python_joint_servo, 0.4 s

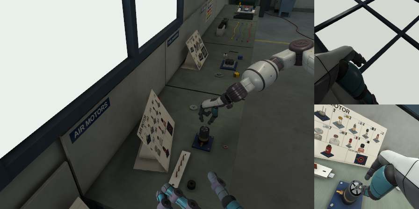R joints 113 68 -115 121 42 -56 82, 659 -307 164, 7 7 -99, 99 -16 6, 9, tips 21 38 153, 23 81 155, 9 54 93. L joints 30 26 37 134 49 -49 70, 570 454 601, 79 -59 17, -50 -77 -39, 119, tips 21 14 152, 30 -130 154, 6 -130 154. Torso joints 532. Base. Camera 525 738 1003, 32 -75 -58, -93 -37 -2
right.servo_j([1.967, 1.183, -2.009, 2.105, 0.739, -0.971, 1.438])
right.gripper.move(0.009)
right.move_thumb(0.021, 0.038, 0.153)
right.move_index(0.023, 0.081, 0.155)
right.move_middle(0.009, 0.054, 0.093)
left.servo_j([0.528, 0.445, 0.643, 2.342, 0.847, -0.847, 1.225])
left.gripper.move(0.119)
left.move_thumb(0.021, 0.014, 0.152)
left.move_index(0.030, -0.130, 0.154)
left.move_middle(0.006, -0.130, 0.154)
torso.move(0.532)
base.move(0.000, 0.000, 0.000)

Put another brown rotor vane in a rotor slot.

right.servo_j([1.984, 1.036, -2.000, 2.089, 0.739, -1.068, 1.549])
right.move_index(0.023, 0.080, 0.155)
left.servo_j([0.535, 0.449, 0.644, 2.341, 0.847, -0.850, 1.228])
torso.move(0.531)
